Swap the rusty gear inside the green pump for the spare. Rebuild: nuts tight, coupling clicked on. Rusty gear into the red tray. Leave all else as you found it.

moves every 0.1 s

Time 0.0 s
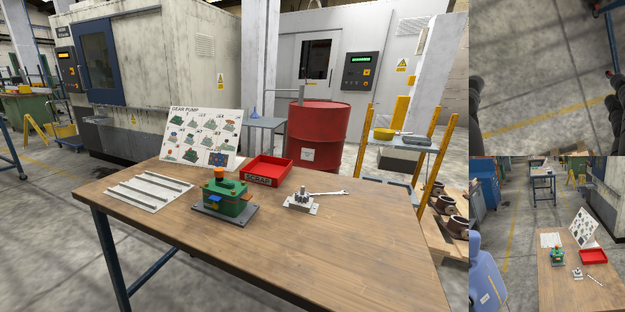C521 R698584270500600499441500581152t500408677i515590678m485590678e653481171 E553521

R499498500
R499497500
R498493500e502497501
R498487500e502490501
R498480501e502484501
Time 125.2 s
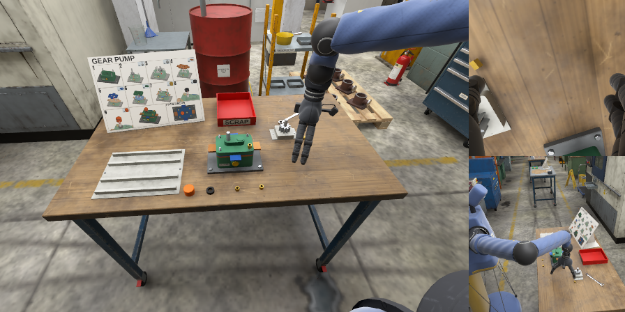C545 R565631397497599490472489405152t500410677i515588678m485587678e647509341 E488545

R513492532505496498500i500488500m500488500
R516493539506496498500t500510500i500489500m500489500e493496504
R516496540506496498500t500508500i500489500m500489500e493497505
R515500535505496498500t500507500i500489500m500489500e494501506
R510508523504497499500t500506500i500489500m500489500e496506506
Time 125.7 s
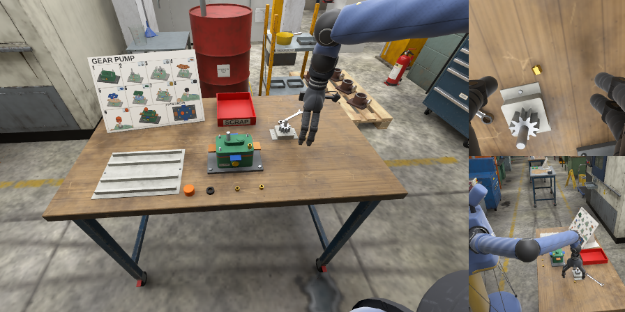C545 R574631416500600497479497402120t500426677i515568678m485568678e644508343 E488545

R505514511503499499500t500506500i500489500m500489500
R501510503t500507500i500489500m500488500
Rt500508499i500489500m500488500
Rt500509499i500489500m500488500
Rt500509499i500489498m500488496
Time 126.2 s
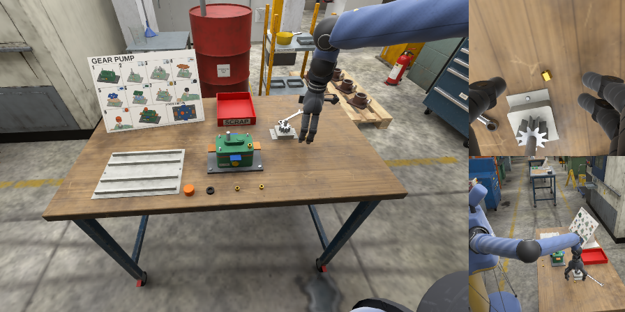C545 R574634418500600499479499402091t500438677i515552678m485551678e644509345 E488545

Rt500509500i500488493m500488491
Rt500509500i500488488m500488485
Rt500509500i500487484m500488486
Rt500511494i500489488m500489490
Rt500512490i500490494m500489496
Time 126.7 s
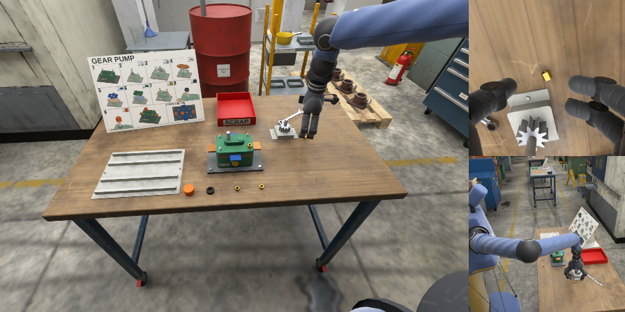C545 R574634418500600499479499402060t500451675i515533662m485533661e644509345 E488545

Rt500512486i500491498m500494499
Rt500513487i500494500m500495500
Rt500510492i500495500m500496500
Rt500507496i500497500
Rt500505499
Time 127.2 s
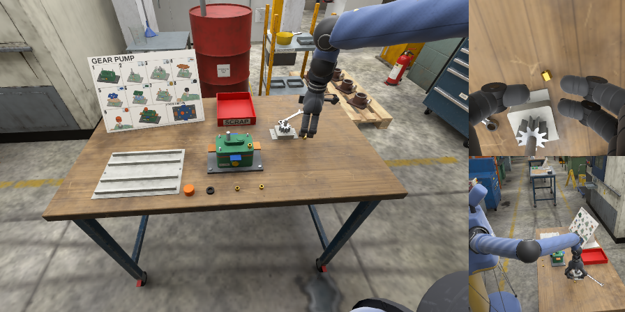C545 R574634418500600499479499402032t500469659i515524660m485524660e644509345 E488545

Rt500505500
hold
Rt500505499i500497499m500498499
Rt500503500i500499500m500499500
Rt500503499i500497499m500497499
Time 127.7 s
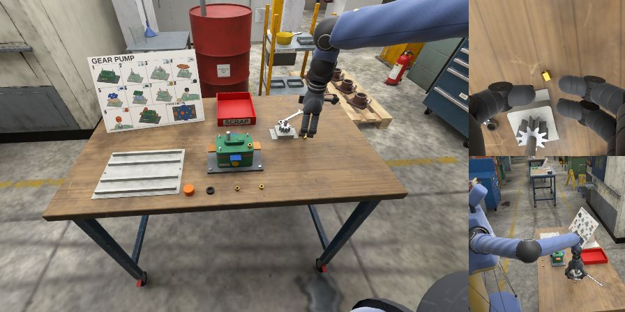C545 R574634418500600499479499402024t500476658i515522660m485522660e644509345 E488545

R499500499t500500501i500501500m500501500
R499505499e504513502
R500510499501500500500e507522503
R500515499
R499516500
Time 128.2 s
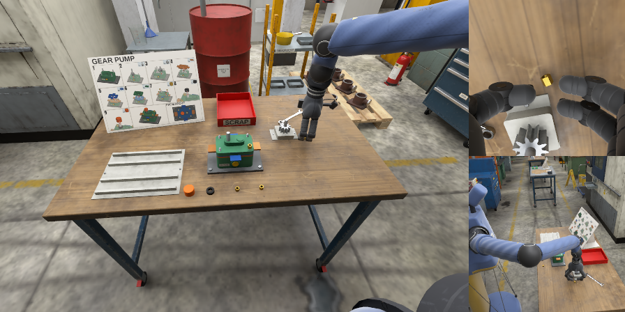C545 R574640418500600500479500402024t500476659i515522660m485523660e645515345 E488545

R499514499
R499511499
R499507499
R499504498
hold
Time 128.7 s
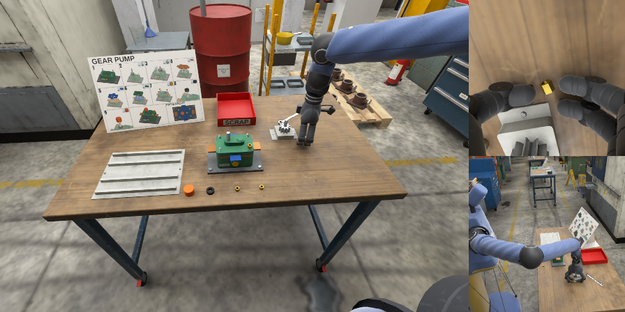C545 R574645418500600500479500402024t500476659i515523660m485523660e645518347 E488545

hold
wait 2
Rt500505499i500496500m500496500
Ri500495500
Rt500505500m500496501
Rt500503500i500495500m500496500
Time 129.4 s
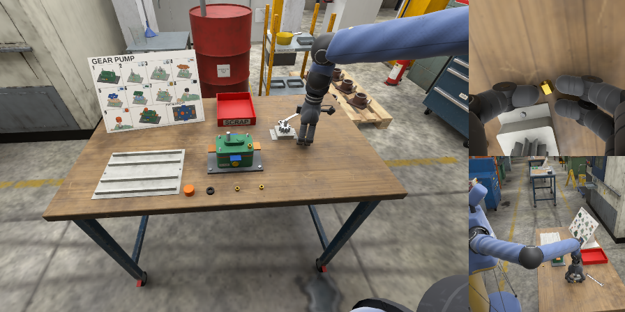C545 R574645418500600500479500402017t500480658i515519660m485520660e645518347 E488545

Rt500502500i500495500m500495500
Rt500503500i500495500m500495500
Rt500503500i500495500m500495500
Rt500504500i500495500m500495500
Rt500504500i500495500m500495500
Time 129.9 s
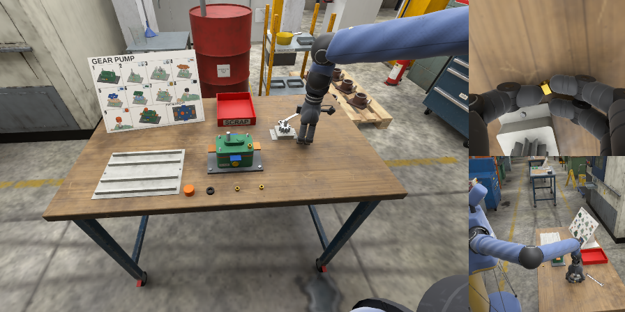C545 R574645418500600500479500402006t500484659i515512660m485513660e645518347 E488545

Rt500499500i500501500m500495500
Rt500500499i500499500m500499500
Rt500502499i500498499m500499499
R500499500t500504498i500496498m500498498
hold
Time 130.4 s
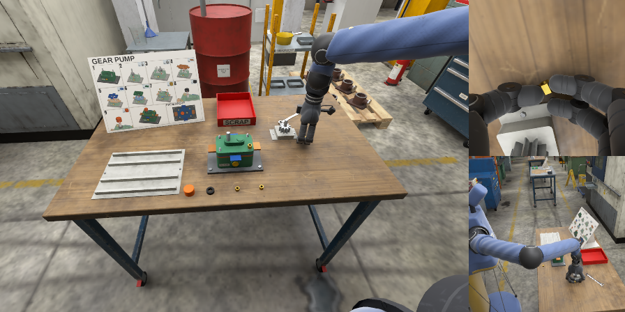C545 R574645418500600500479500402004t500485659i515512660m485512660e645518347 E488545

Rm500497498
Rt500504498m500496498
Ri500496498
hold
Ri500495498
R499497499
R499489499
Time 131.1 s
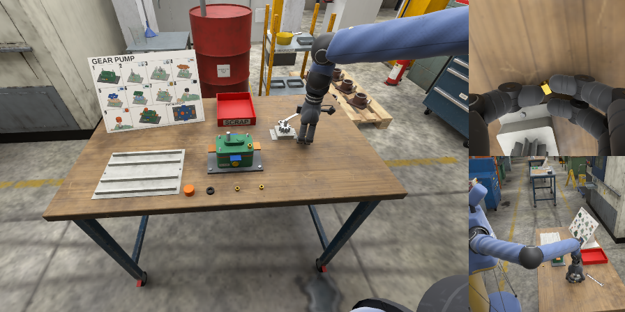C545 R574645418500600500479500402004t500485659i515512660m485511660e645518347 E488545

R500480499500500502500
R501475496500499511500t500505498m500497499
R503477492500498520500
R506483488500497527500e554528453
R505489486500497530500e552535451
